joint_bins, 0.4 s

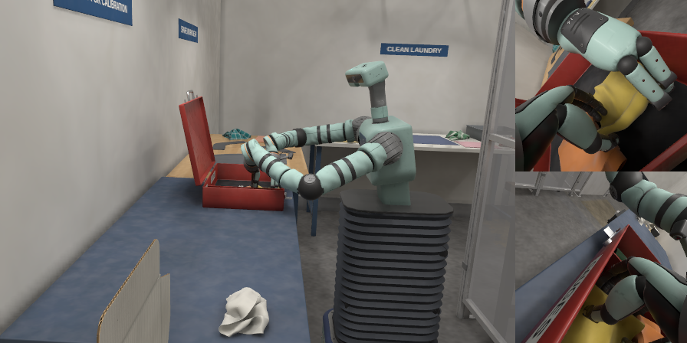R joints 85 31 -65 90 110 -70 -3, 477 78 29, 0 0 -100, -5 100 0, 32, tips 12 17 104, 18 62 105, 3 62 105. L joints 65 36 -32 83 114 -99 -12, 556 84 29, 0 0 -100, -5 100 0, 32, tips 13 -17 104, 18 -62 105, 3 -62 105. Torso joints 190. Base. Camera 420 1895 528, 7 -97 -23, -100 -8 4

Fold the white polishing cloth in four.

137 131 131 130 138 121 134 102 128 128 128 128 128 128 128 128 128 137 133 127 131 139 122 138 102 128 128 128 128 128 128 128 128 128 128 128 128 128
